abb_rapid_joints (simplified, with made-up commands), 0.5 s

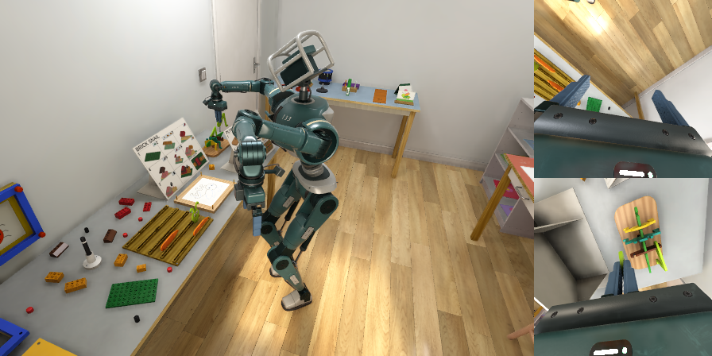R joints 97 96 -93 97 -90 96 -45, 329 -554 209, -4 1 -100, 71 -70 -4, 5. L joints 112 1 85 80 69 98 97, 390 545 364, 0 0 -100, 0 100 0, 110. Torso joints 396. Base. Camera 545 1190 932, -25 -80 -55, -96 28 3
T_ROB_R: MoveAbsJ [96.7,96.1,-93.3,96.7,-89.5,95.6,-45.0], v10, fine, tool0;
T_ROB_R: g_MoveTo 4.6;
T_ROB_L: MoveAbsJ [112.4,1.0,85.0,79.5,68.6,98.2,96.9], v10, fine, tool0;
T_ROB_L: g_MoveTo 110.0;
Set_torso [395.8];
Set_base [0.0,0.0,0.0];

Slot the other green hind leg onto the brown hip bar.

T_ROB_R: MoveAbsJ [94.4,97.9,-94.7,92.9,-90.0,91.7,-59.4], v80, fine, tool0;
T_ROB_R: g_MoveTo 0.0;
